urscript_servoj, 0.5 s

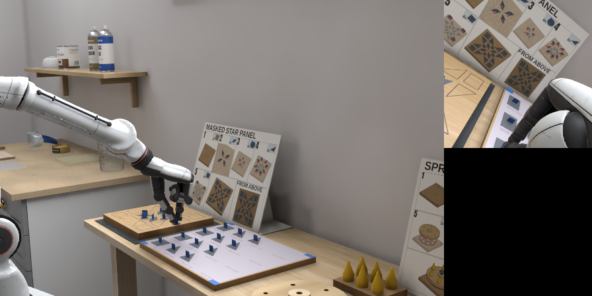R joints 19 -13 131 -16 22 9, 539 -159 81, 11 -4 -99, 90 -41 12, 0, tips 21 56 176, 24 73 178, 9 64 89, -14 61 80, -31 59 72. Torso joints 411. Base. Camera -714 -1311 563, 78 61 -17, 61 -79 -3
servoj([0.3354, -0.2235, 2.2803, -0.2832, 0.3821, 0.1499])
rq_move(255)
set_thumb([0.021, 0.056, 0.176])
set_index([0.024, 0.073, 0.178])
set_middle([0.009, 0.064, 0.089])
set_ring([-0.014, 0.061, 0.080])
set_little([-0.031, 0.059, 0.072])
set_torso([0.411])
set_base([0.000, 0.000, 0.0000])

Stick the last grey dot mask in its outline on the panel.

servoj([0.0706, -0.1346, 2.1967, -0.7443, 0.4888, 0.7327])
set_thumb([0.022, 0.066, 0.173])
set_index([0.025, 0.064, 0.175])
set_little([-0.030, 0.059, 0.073])
